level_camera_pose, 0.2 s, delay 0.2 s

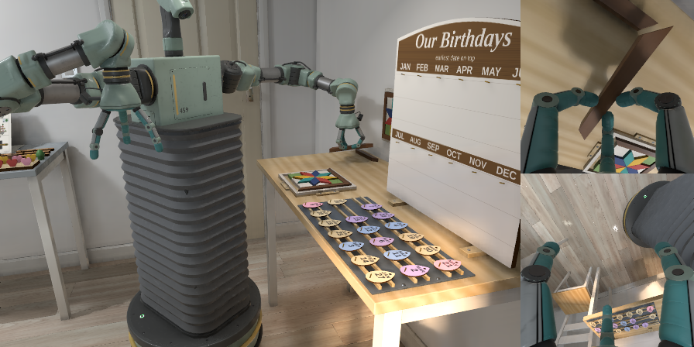R -329 209 893, 0 100 0, 66 0 75, 142, tips 0 -82 147, 71 41 147, -71 41 147. L 349 401 1530, 5 100 0, 95 -5 -32, 26, tips 0 22 132, 19 -11 132, -17 -9 132. Base. Camera 468, -1 31 95, 100 4 0
R418552473500600500566500575142t500500500i500500500m500500500 L587600632505600500595495468026t500500500i500500500m500500500 B500500500

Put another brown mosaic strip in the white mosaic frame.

L577598625502600499558498419023i497501499m501499500
